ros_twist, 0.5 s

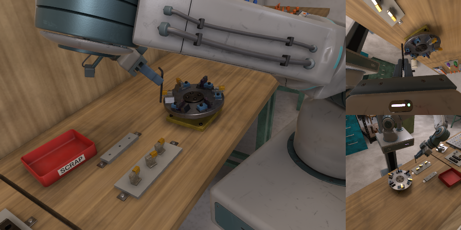R 479 71 214, -26 -57 -78, 93 -37 -4, 5. Base. Camera -51 444 525, 66 -51 -55, -66 -75 -10

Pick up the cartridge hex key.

twist: {linear: {x: 0.166, y: 0.126, z: -0.150}, angular: {x: -0.37, y: 0.07, z: -0.01}}
gripper: {position: 0.000}
cmd_vel: {linear: {x: 0.000, y: 0.000}, angular: {z: 0.000}}
